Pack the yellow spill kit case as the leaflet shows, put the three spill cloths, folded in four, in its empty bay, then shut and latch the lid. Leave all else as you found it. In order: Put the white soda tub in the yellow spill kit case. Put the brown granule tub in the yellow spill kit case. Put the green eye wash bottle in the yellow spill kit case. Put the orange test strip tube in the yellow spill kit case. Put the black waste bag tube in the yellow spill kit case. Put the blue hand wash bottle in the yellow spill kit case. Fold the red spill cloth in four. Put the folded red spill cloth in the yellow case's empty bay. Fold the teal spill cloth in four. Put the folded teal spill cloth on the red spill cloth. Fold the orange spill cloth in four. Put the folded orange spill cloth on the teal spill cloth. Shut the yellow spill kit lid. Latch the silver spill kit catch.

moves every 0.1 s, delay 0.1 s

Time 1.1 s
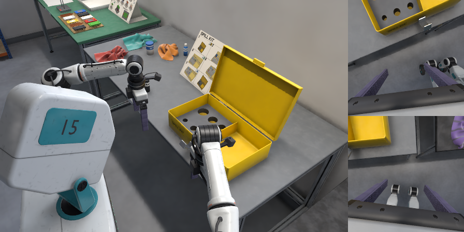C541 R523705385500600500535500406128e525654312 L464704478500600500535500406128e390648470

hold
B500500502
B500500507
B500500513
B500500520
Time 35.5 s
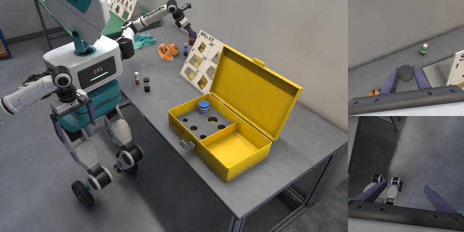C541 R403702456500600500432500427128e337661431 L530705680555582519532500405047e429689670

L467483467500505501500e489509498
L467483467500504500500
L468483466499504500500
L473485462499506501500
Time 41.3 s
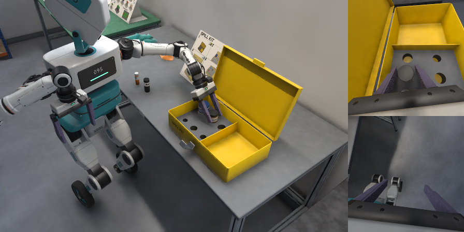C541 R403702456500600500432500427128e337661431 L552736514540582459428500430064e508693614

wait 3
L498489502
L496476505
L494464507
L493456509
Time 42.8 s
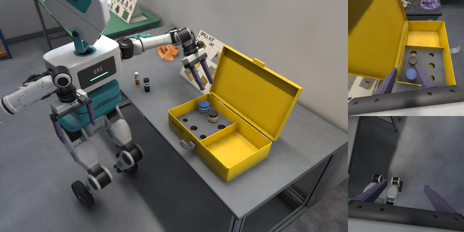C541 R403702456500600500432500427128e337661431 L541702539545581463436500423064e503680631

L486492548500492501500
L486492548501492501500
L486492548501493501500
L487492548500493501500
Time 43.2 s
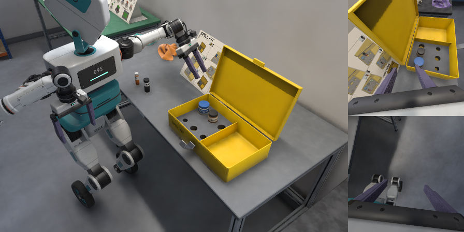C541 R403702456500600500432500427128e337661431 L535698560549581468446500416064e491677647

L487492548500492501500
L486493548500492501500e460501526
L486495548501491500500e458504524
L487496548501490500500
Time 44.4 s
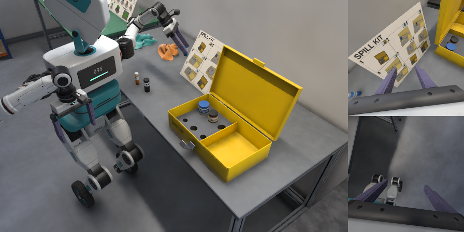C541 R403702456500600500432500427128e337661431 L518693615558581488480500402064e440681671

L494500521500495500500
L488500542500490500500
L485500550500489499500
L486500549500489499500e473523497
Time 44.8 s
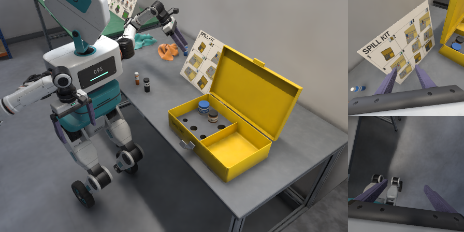C541 R403702456500600500432500427128e337661431 L516693624558581493488500401064e433683671

L487500549500488500500e485525496
L488501549500488500500e485518495
L494505550501489500500e489518495
L502508549501490499500e498521495
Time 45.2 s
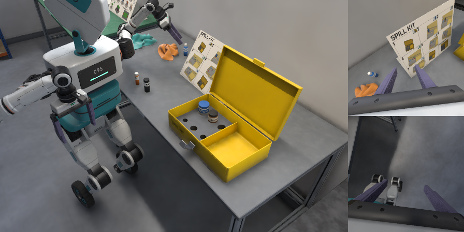C541 R403702456500600500432500427128e337661431 L510693646559580502505499400064e423692669

L515513543500497499500e505519496
L525517536500503499500
L533520530501506499500
L536521526501506498500
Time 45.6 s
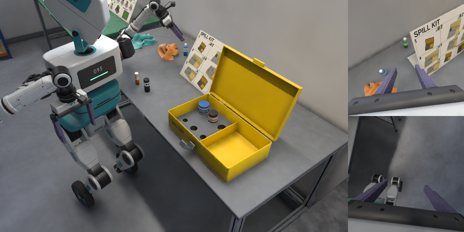C541 R403702456500600500432500427128e337661431 L517700666560580504508498400064e425700667

L538521524501506498500
L538521524501506498500
L538520524501507498500e524502501
L538520524501507498500e526502500
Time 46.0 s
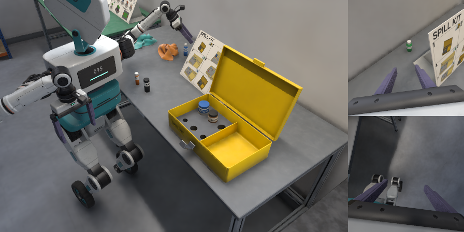C541 R403702456500600500432500427128e337661431 L530709676562579499500499400064e430701668

L539521522501506498500e528501499
L540522519501506498500e529497499
L541522509501508498500e531497497
L540522497501509498500
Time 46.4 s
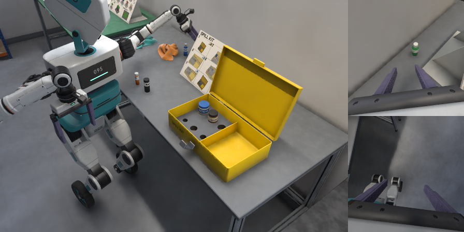C541 R403702456500600500432500427128e337661431 L547719686563578492489499401064e442701668

L538520484501509499500
L534518475501510499500
L531516470500510499500
L528515470500509499500
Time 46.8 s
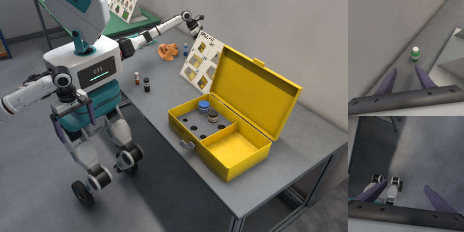C541 R403702456500600500432500427128e337661431 L562728681562577483475499403064e455700666

L522511476500507499500
L514507484500505500500
L507503492
hold
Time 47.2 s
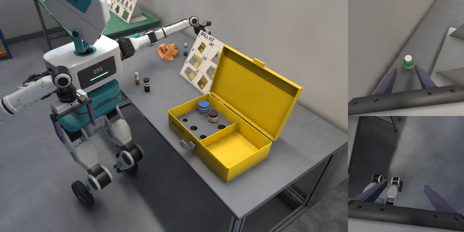C541 R403702456500600500432500427128e337661431 L572733671560577476464499407064e463699663

L500500500
hold
hold
hold
L504502497
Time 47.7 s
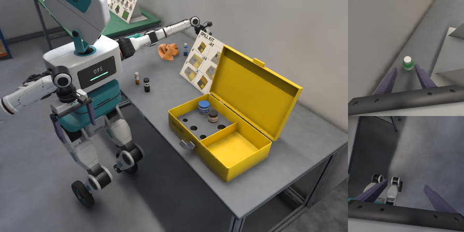C541 R403702456500600500432500427128e337661431 L573734670560577476464499407064e463699663

L509506493
L514509489
L516510488
L513508491501499499500
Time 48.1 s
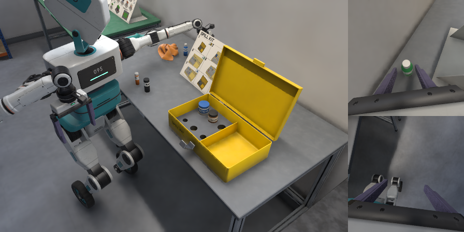C541 R403702456500600500432500427128e337661431 L578737666559577476464499407064e467698662

L508505494
L504503497
hold
hold
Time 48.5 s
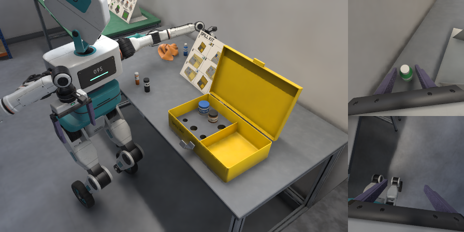C541 R403702456500600500432500427128e337661431 L580739665560576477464500407064e468698661

hold
L499500500500501500492
hold
L500500500500500500500
hold
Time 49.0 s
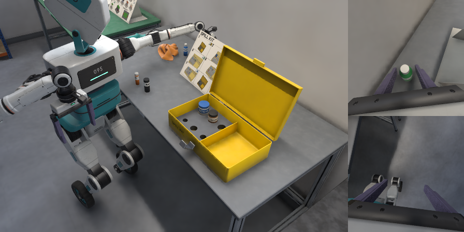C541 R403702456500600500432500427128e337661431 L580739665560576477464500407064e468698661

L500500500500500500492
hold
L500500500500500500492
hold
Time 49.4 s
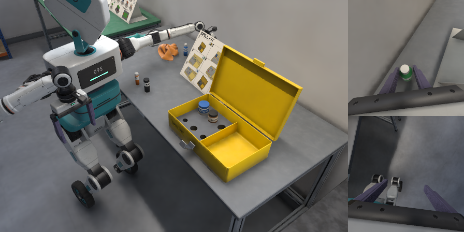C541 R403702456500600500432500427128e337661431 L580739665560576477464500407041e468698661

L500500500500500500492
hold
L500500500500500500492
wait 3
L498492501e501501500
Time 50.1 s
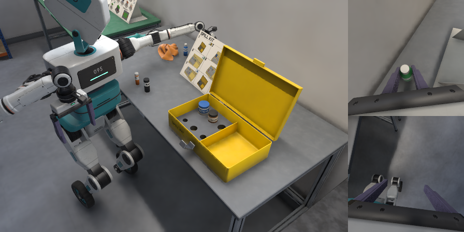C541 R403702456500600500432500427128e337661431 L580739665560576477464500407039e468698661

L494483505e498500501
L485477515500497500500e491499505
L476476526500494500500e482503507
L469479534500492500500
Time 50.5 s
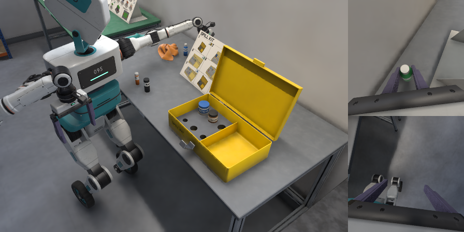C541 R403702456500600500432500427128e337661431 L576731669561577479467500406039e466698662

L466482536500491500500
L463482536500490500500
L461481532499490500500
L458479518499490500500
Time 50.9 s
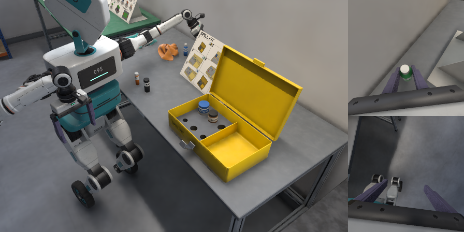C541 R403702456500600500432500427128e337661431 L560723684564576488481500402039e455700666

L456477501500491501500
L457476486500492501500e466509501
L459478476500493500500
L460479472499494500500
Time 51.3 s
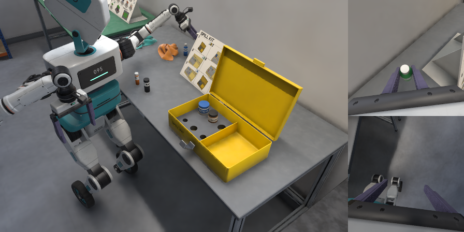C541 R403702456500600500432500427128e337661431 L541712683565576497494501400039e440702668

L460478471499494501500
L460478471499494501500
L460478471499494501500e482502498
L460478471499494501500e489503498
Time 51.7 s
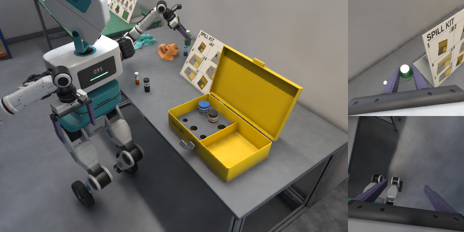C541 R403702456500600500432500427128e337661431 L524703671565576504505501400039e427703667

L463479468499494501500e495501500
L472482461e503497502
L484486453499502501500
L499492447499508501500
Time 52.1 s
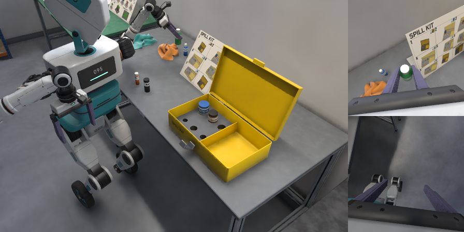C541 R403702456500600500432500427128e337661431 L510694656564576508512501401039e425704667

L510498445499511501500
L516500444499513500500e530489504
L517500444499513500500e532487503
L517499445499513500500e525478504
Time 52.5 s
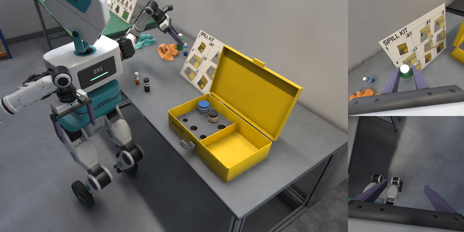C541 R403702456500600500432500427128e337661431 L514693633564577498496500400039e434698669

L515500449500512500500e523477503
L509500468
L503500489499503499500
L500499499
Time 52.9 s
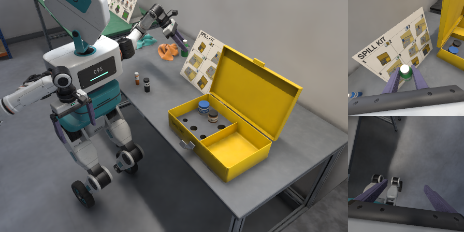C541 R403702456500600500432500427128e337661431 L519693615563577489483500401039e445690670

hold
L502499496
L507500477500505500500
L513500457500510500500
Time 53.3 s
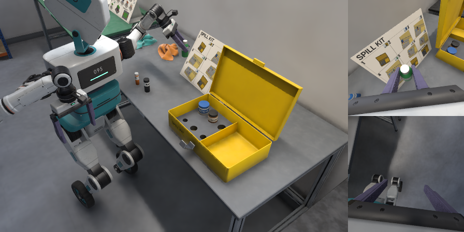C541 R403702456500600500432500427128e337661431 L521692611563576487480500402039e448689670

L516500448501511500500
L517500446500512500500e547486486
L517501446499512500500
L517502447499511500500
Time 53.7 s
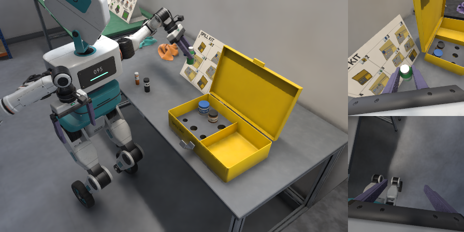C541 R403702456500600500432500427128e337661431 L527693591560577478465500406039e463683666

L517504448500509499500
L518506449500507499500
L519508449499507499500
L519508449499507500500
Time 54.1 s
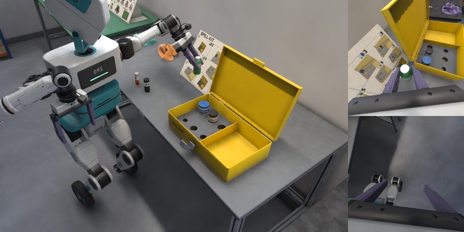C541 R403702456500600500432500427128e337661431 L535695568557577470453500412039e482678655

L519507450500507499500
L519508450500507499500
L519508450499507499500e525500465
L519508450499507499500e522498464
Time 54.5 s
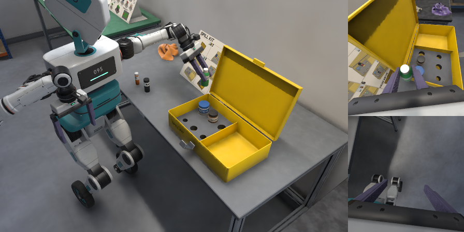C541 R403702456500600500432500427128e337661431 L544699546553577465444500417039e497677640

L520507450499506499500
L520507450500506499500
L520507450500507499500
L519508450499507499500
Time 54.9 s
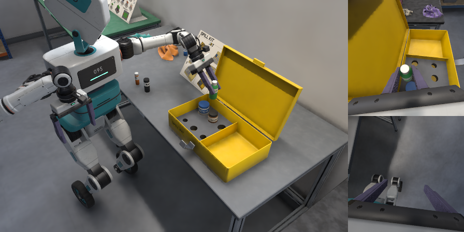C541 R403702456500600500432500427128e337661431 L552703523549577459436500423039e507677622

L519511452499507499500
L518516456499507499500
L514524468e504506476
L508531483499502499500e501508491
